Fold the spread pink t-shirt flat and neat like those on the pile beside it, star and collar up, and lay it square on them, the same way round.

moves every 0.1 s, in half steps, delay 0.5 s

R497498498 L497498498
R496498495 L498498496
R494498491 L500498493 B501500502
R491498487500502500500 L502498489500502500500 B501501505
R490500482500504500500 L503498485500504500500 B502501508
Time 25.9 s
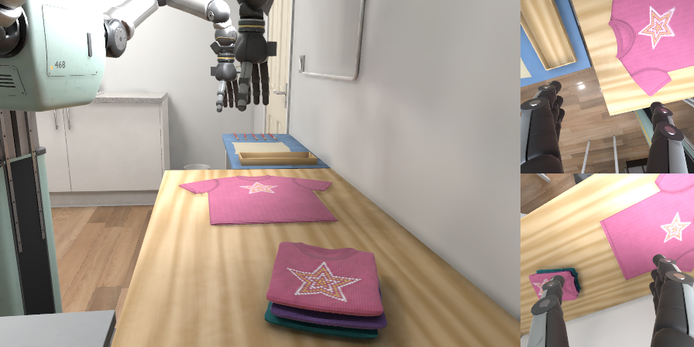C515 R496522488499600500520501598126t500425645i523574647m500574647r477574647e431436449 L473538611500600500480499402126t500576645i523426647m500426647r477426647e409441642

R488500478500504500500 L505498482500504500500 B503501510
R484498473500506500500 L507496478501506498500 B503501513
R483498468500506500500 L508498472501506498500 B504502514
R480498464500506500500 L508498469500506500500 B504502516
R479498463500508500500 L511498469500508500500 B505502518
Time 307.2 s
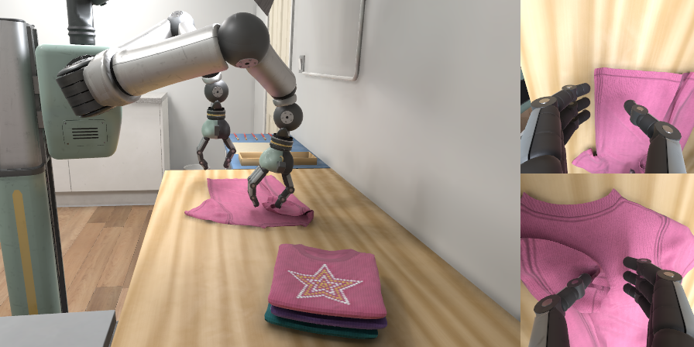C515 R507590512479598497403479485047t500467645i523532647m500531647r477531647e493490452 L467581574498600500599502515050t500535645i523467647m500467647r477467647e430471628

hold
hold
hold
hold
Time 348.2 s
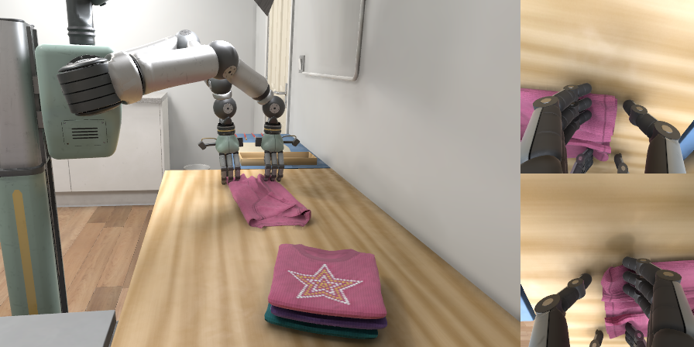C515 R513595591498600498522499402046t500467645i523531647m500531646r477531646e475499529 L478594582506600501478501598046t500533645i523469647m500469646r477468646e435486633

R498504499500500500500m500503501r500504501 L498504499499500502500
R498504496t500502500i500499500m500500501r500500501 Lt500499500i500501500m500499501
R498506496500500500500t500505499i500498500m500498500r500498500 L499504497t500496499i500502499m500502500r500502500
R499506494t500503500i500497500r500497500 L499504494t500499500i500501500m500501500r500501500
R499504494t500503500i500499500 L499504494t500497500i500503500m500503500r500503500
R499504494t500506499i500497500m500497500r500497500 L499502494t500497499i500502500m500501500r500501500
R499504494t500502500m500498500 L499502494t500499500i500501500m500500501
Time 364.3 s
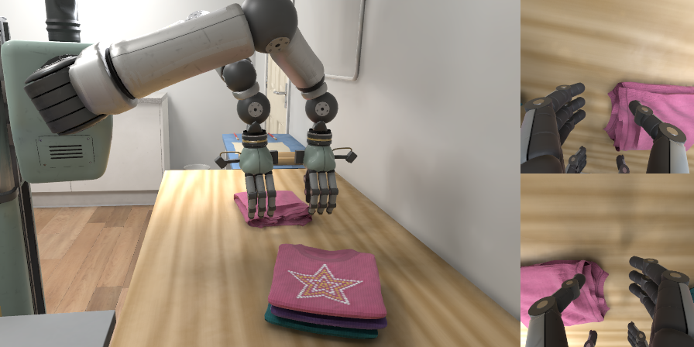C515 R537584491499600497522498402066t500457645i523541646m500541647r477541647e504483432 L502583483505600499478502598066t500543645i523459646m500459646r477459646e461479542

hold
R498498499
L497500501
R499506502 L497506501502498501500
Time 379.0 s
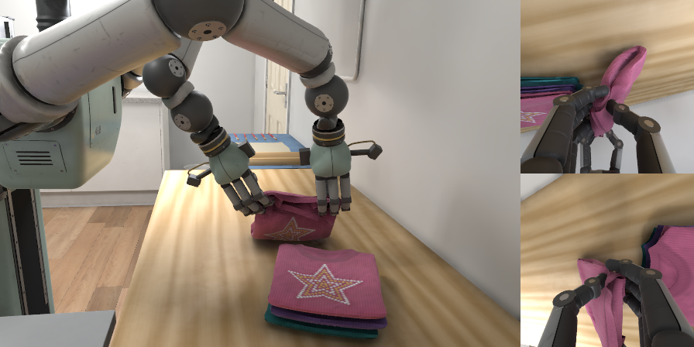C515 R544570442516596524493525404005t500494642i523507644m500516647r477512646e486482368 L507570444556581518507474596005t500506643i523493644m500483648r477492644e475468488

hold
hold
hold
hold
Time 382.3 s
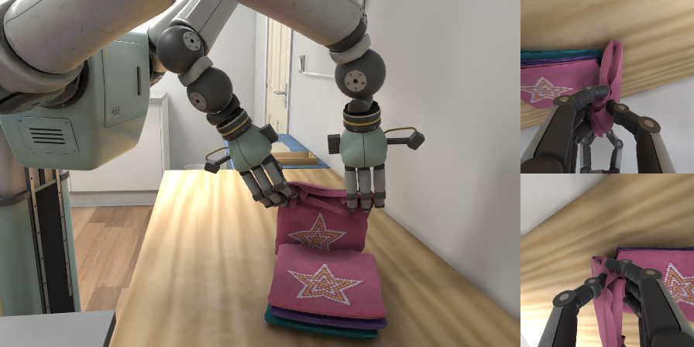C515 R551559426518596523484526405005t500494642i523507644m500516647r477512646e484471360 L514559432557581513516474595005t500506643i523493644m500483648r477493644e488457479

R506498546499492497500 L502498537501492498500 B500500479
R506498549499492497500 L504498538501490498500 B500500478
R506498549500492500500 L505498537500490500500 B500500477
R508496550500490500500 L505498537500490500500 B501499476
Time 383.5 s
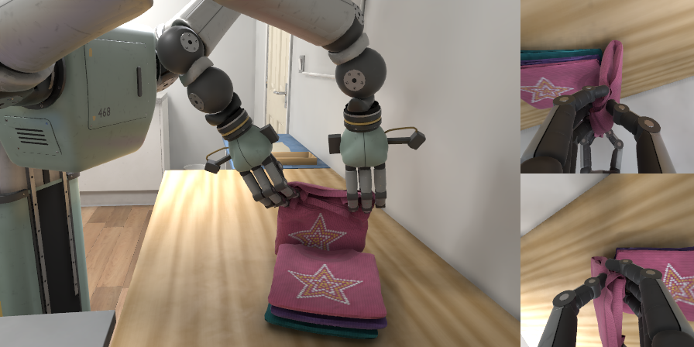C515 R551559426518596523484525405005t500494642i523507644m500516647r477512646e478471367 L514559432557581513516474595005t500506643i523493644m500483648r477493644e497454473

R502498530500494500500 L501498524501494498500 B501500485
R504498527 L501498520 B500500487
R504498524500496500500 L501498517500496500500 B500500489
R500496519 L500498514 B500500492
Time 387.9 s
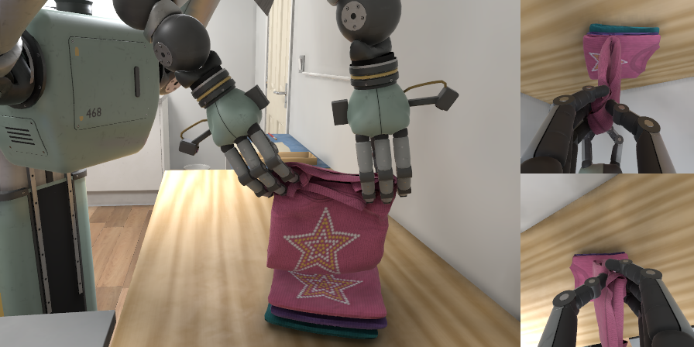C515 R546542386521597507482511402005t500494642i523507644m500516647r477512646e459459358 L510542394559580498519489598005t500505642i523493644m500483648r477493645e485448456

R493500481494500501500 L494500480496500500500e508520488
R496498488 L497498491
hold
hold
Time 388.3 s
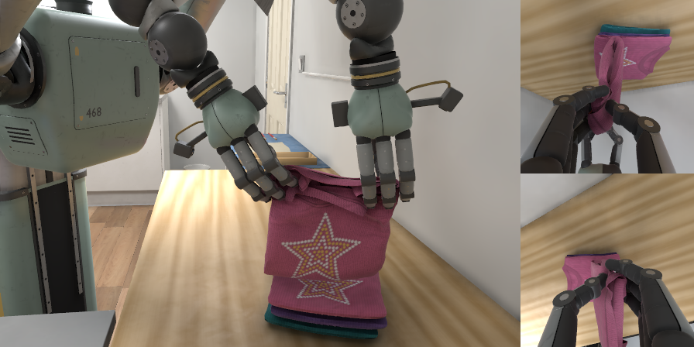C515 R545542380520598504482507402004t500494642i523507644m500516647r477512646e458458357 L508542387559581495518492598005t500505642i523493644m500483648r477493645e487451453

hold
hold
hold
hold
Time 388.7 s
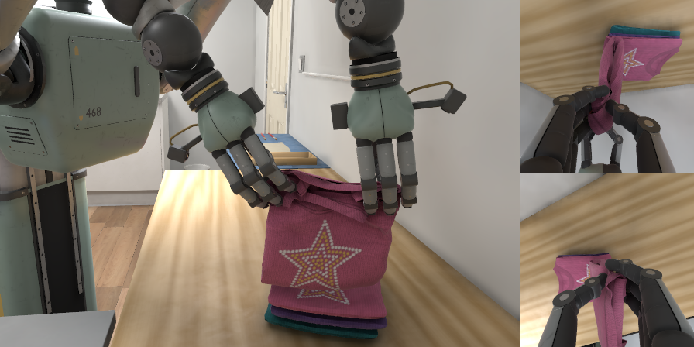C515 R545542377520598501482505402004t500494642i523507644m500516647r477512646e458457357 L508542384559581494518494598005t500505642i523493644m500483648r477493645e487454451

hold
hold
hold
hold
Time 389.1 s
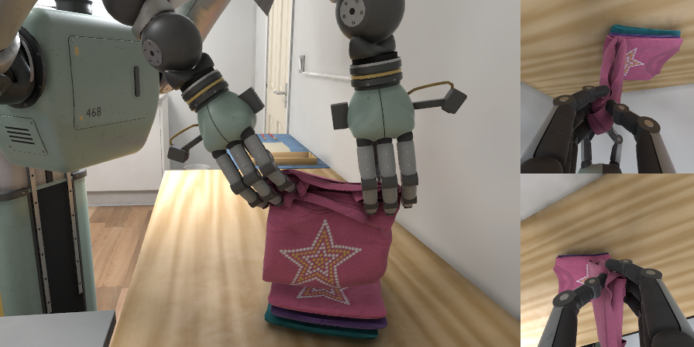C515 R545542377520598501482505402004t500494642i523507644m500516647r477512646e458457357 L508542384559580494518494598005t500505642i523493644m500483648r477493645e487454451

hold
hold
hold
hold
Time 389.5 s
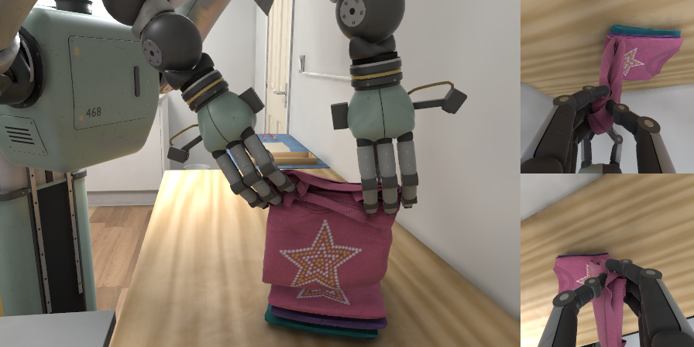C515 R545542377520598501482505402004t500494642i523507644m500516647r477512646e458457357 L508542384559580494518494598005t500505642i523493644m500483648r477493645e487454451

hold
hold
hold
hold
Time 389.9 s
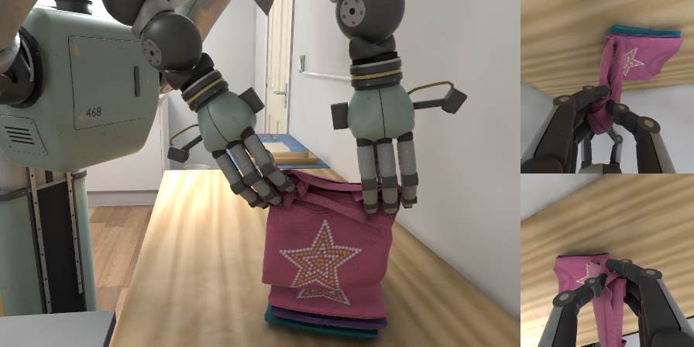C515 R545542377520598501482505402004t500494642i523507644m500516647r477512646e458457357 L508542384559580494518494598005t500505642i523493644m500483648r477493645e487454451

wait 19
R497494498497500501500 L497492498496500502500e498496503
R497488493494500501500 L495488492493500503500e496490507
R498486492493500500500 L497486491492500502500e498492506
R498486492493500500500 L497486491493500500500e501494506
R497488491494500501500t500508497 L498486492493500500500e498492506
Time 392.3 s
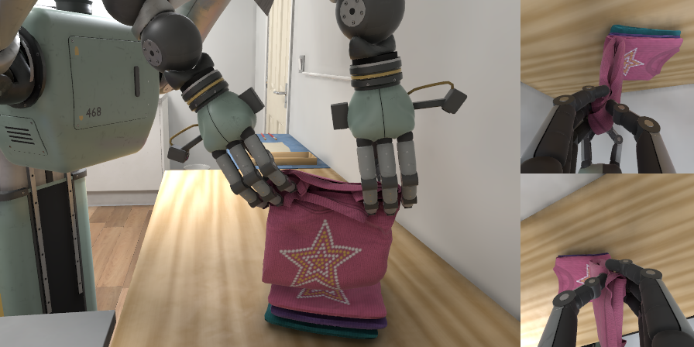C515 R545542377520598501482505402004t500494642i523507644m500516647r477512646e458457357 L508542384559580494518494598005t500505642i523493644m500483648r477493645e487454451

R497488491493502503500 L497488491492500502500e496490507
R497488491492502502500 L497488491492500502500
R497488493493500500500 L497488493493500500500
R498492496i500499500m500488496 L498490496
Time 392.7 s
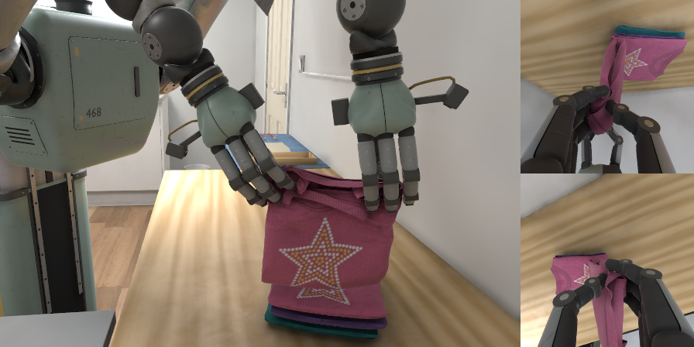C515 R544540375519598497482501402004t500494642i523507644m500516647r477512646e458456359 L507540382558581490518499598005t500505642i523493644m500483648r477493645e486452452

Rr500493497
L497498501
Rt500508496
hold
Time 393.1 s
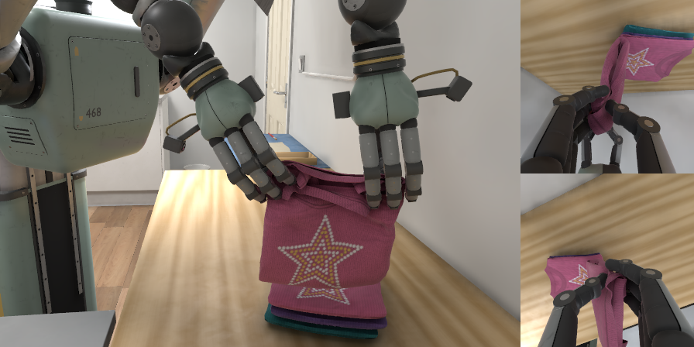C515 R544538373518598493481496402004t500494642i523507644m500516647r477512646e458454361 L507538379557581486518504598004t500505642i523494644m500483648r477493645e486450454

hold
hold
R498500503 L497498505
hold
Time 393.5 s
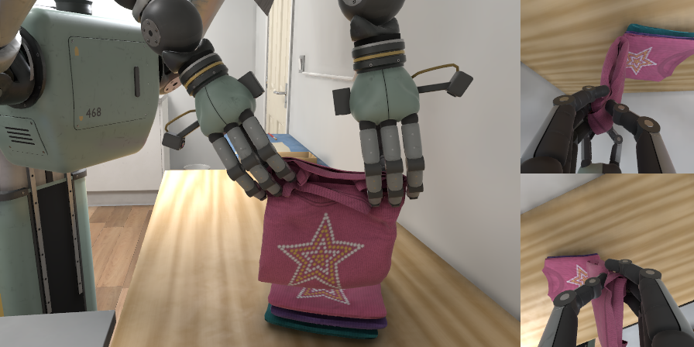C515 R544537372518598492481495402004t500494642i523506644m500517647r477512646e458454361 L507537379557581485518505598004t500505642i523494644m500483648r477493645e486450454

hold
hold
hold
hold
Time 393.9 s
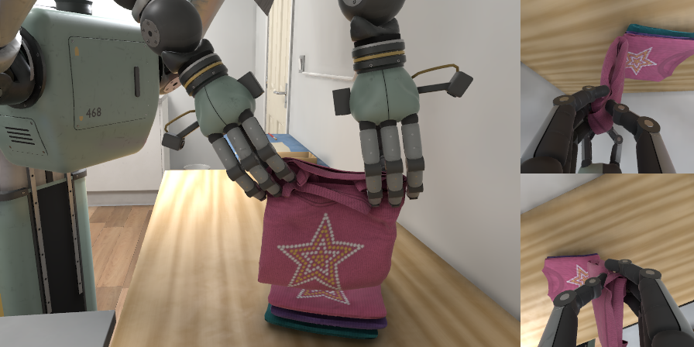C515 R544537372518598492481495402004t500494642i523506644m500517647r477512646e458454361 L507537379557581485518505598004t500505642i523494644m500483648r477493645e486450454

hold
hold
hold
hold
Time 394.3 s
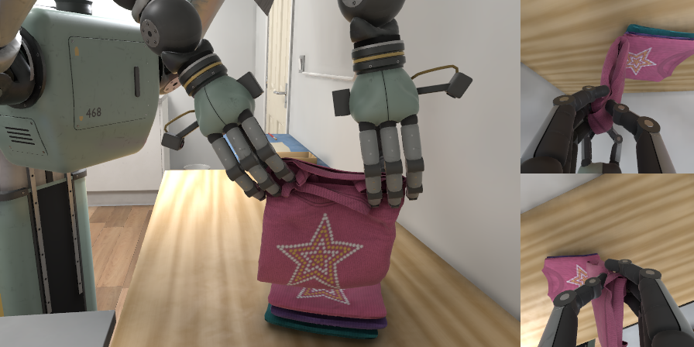C515 R544538372518598492481495402004t500494642i523506644m500517647r477512646e458454361 L507537379557581485518505598004t500505642i523494644m500483648r477493645e486450454

hold
hold
hold
hold
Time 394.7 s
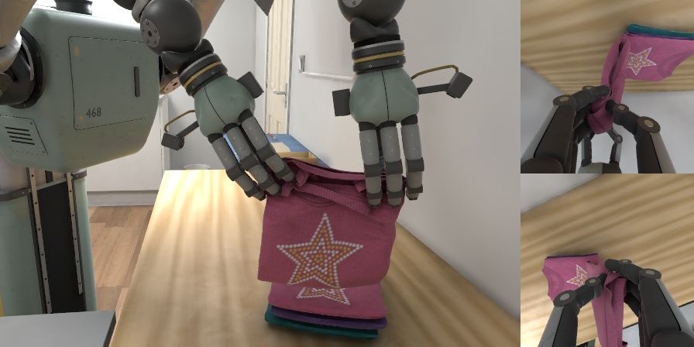C515 R544538372518598492481495402004t500494642i523506644m500517647r477512646e458454361 L507537379557581485518505598004t500505642i523494644m500483648r477493645e486450454

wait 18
R499500497494500501500 L499500497494500501500e504498505
R500502493488500504500 L501502491489500502500e505496508
R501502491487500506500 L501502491486500503500e509500508
R501502491488500504500 L501502491486500503500
R500502488488502504500 L500504488489500502500
R499502487488502504500 L499504487489500502500
R499502487488500504500 L499504487487500501500
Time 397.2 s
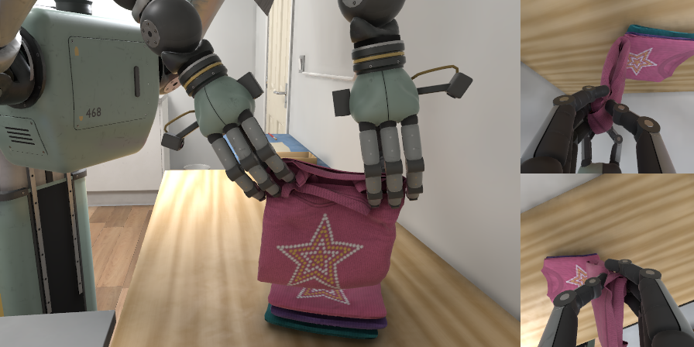C515 R544538371516598488482491402004t500494642i523506644m500517648r477512646e459454363 L507538377556581482518509598004t500505642i523494644m500483648r477493645e486449455

R499502490488500504500 L499502490487500501500
R498500496491500503500
L497498501497500501500
hold
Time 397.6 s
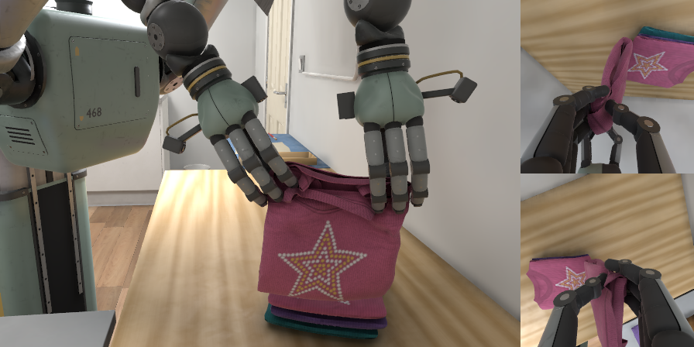C515 R544539368513597480481483403004t500495642i523506644m500517648r477512646e462454369 L507539375555580476518517597004t500505642i523494644m500483648r477493645e488450456

hold
L499498502
hold
L501498503
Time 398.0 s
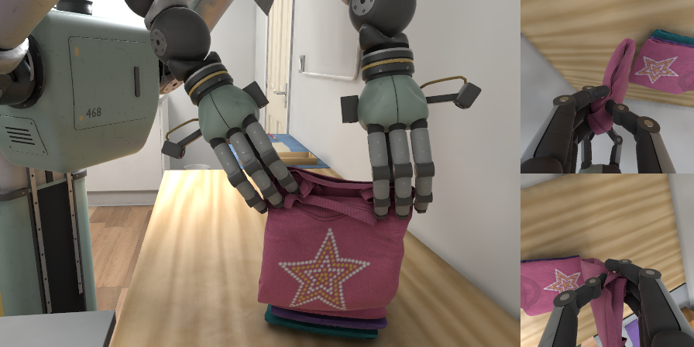C515 R544539366511596473482475405004t500495642i523506644m500517648r477512646e463454372 L507540373554579470518524595004t500505642i523494644m500483648r477493645e490451457

L501498503
hold
hold
hold
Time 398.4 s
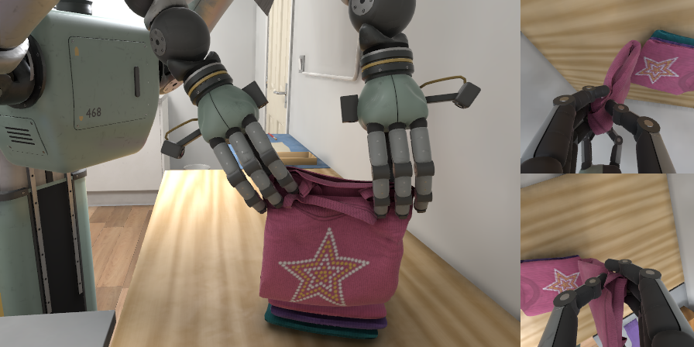C515 R544539366511596473482475405004t500495642i523506644m500517648r477512646e463454372 L507539372554579470518524595004t500505642i523494644m500483648r477493645e490451457

hold
hold
hold
hold
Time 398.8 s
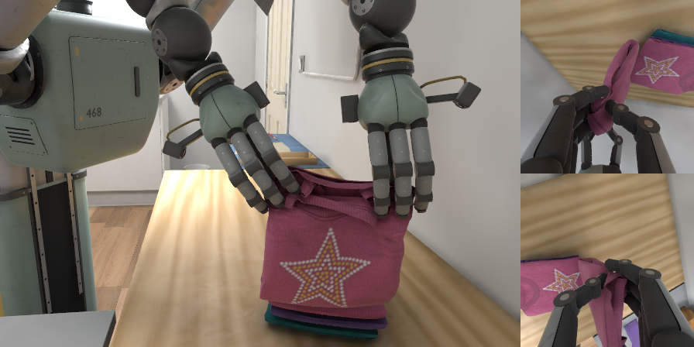C515 R544539366511596473482475405004t500495642i523506644m500517648r477512646e463454372 L508539372554579470517524595004t500505642i523494644m500483648r477493645e490451457

hold
hold
hold
hold
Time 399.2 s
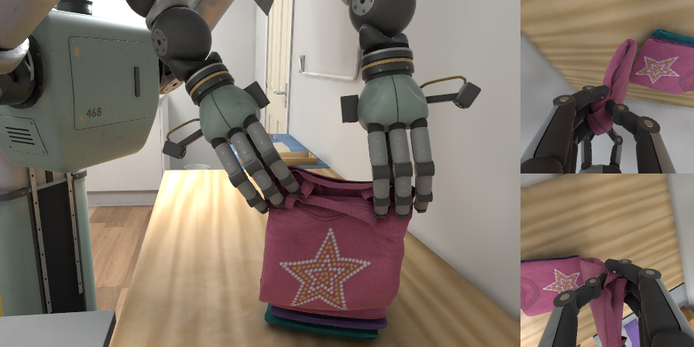C515 R544539366511596473482475405004t500495642i523506644m500517648r477512646e463454372 L508539373554579470517524595004t500505642i523494644m500483648r477493645e490451457

R500508504 L498508503
R500520507 L498518506
R499524509 L499524509
R500522507501500498500 L499522509
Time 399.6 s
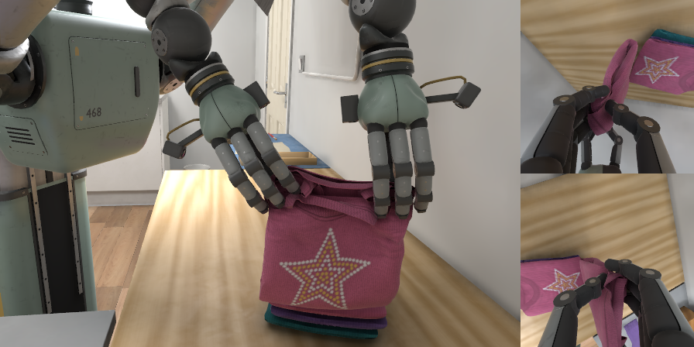C515 R544539366511596473482475405004t500495642i523506644m500517648r477512646e463454372 L508539373554579470518524595004t500505642i523494644m500483648r477493645e490451457

R499522509 L497522508498502499500
R499520509 L496520509
R501514517 L500514519
R503508525 L504508527e507496512
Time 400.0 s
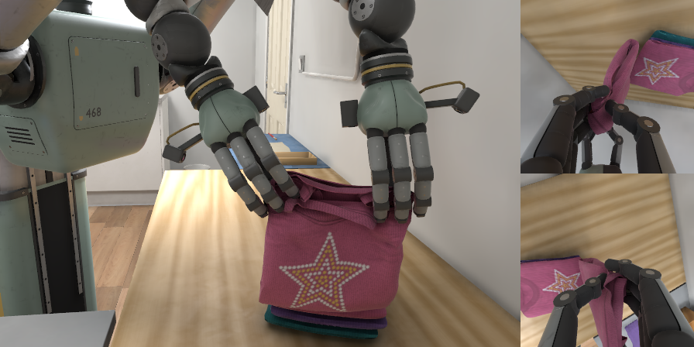C515 R544542366511596473482475405004t500495642i523506644m500517648r477512646e464456372 L508542373554579470518524595004t500505642i523494644m500483648r477493645e491453456

R504506531 L504506531e507494514
R503506533499500497500 L503504533e514498516
R504506531 L504504531
R503504528 L503506528
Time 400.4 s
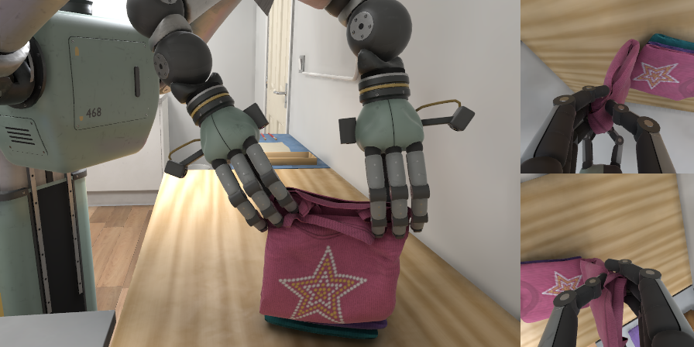C515 R545547368511596474482476405004t500495642i523506644m500517648r477512646e465458371 L507547375554578469519525595004t500505642i523494644m500483648r477493645e493454457

R503504528 L503506528
R504504531 L504506531
R504506531499498497500 L503506533
R503508533 L503508533
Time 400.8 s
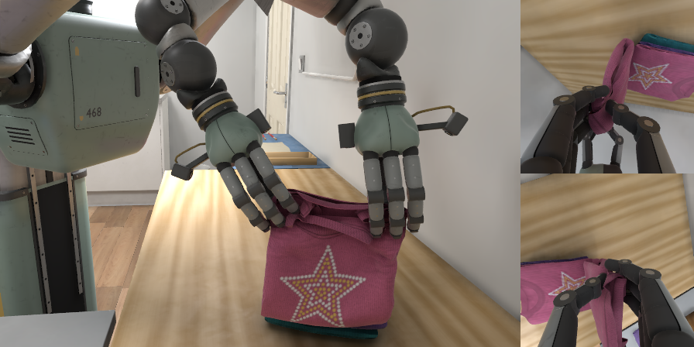C515 R546549374512596474482476405004t500495642i523506644m500517648r477512646e467459374 L509549381554578469518525595004t500505642i523494644m500483648r477493645e496453460

R503508533 L504508531
R503508533 L504508531
R503510533 L503508533
R502510530 L503508533
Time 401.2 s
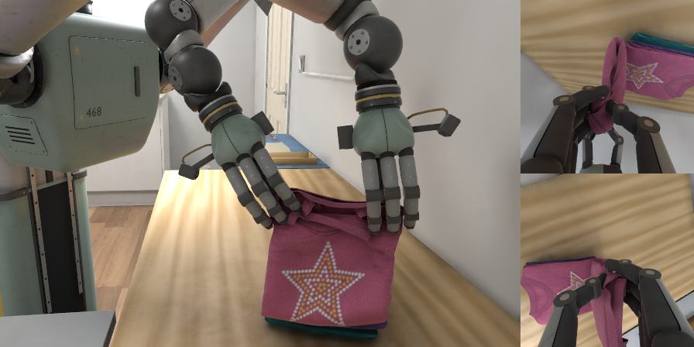C515 R547550380513596474482476405004t500495642i523506644m500517648r477512646e469460378 L510551387554578469519525595004t500505642i523494644m500483648r477493645e499453464

R502508530499500497500 L501508532e506498516
R502508530 L502510530
R502512530 L502512530
R503516528 L502516527
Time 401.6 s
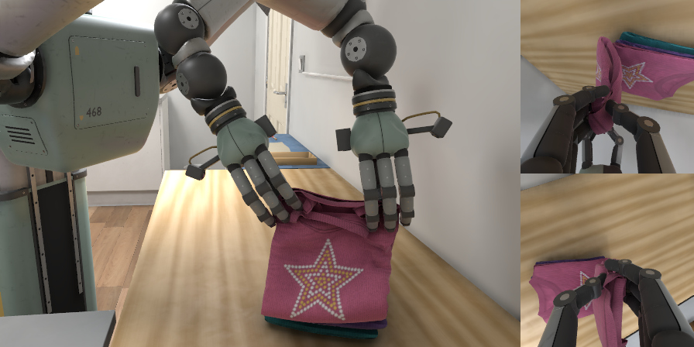C515 R548553388514595474483476404004t500495642i523506644m500517648r477512646e471462382 L511553395554578469518525595004t500505642i523494644m500483648r477493645e502453468

R502518527 L503518525
R500518526 L500518526
R501518524 L500518526
R500518526 L500518526
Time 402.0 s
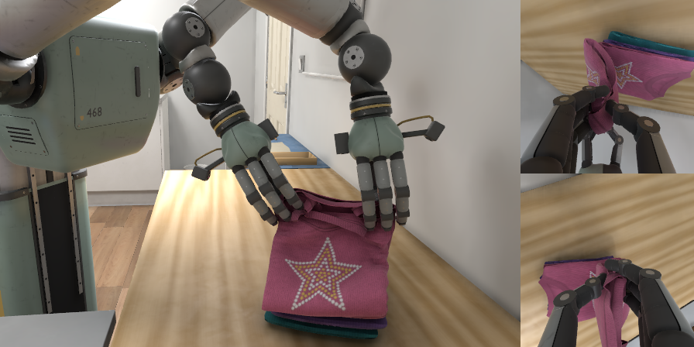C515 R549555394515595473482476405004t500495642i523506644m500517648r477512646e473464386 L512555400554578469519525595004t500505642i523494644m500483648r477493645e504453472

R500518526 L500518526
R501516524 L501516524
R500508514 L500508514
hold
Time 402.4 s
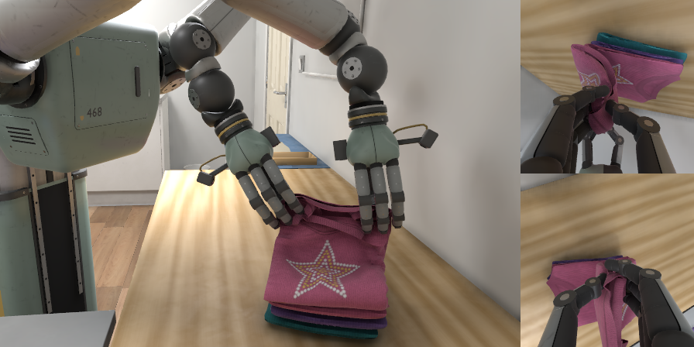C515 R550559400515595473482476405004t500495642i523506644m500517648r477512646e475467390 L513559406554578469518525595004t500505642i523494644m500483648r477493645e506455474

hold
hold
R497498501
hold
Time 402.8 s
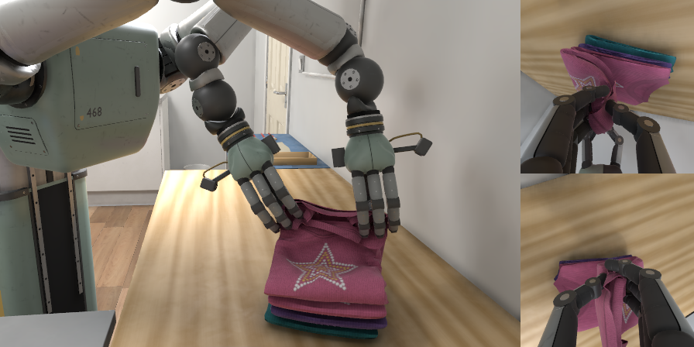C515 R551563405515595473482476405004t500495642i523506644m500517648r477512646e476470393 L514563411554578469518525595004t500505642i523494644m500483648r477493645e508456476

R498498499 L496498500
R497498498
hold
hold
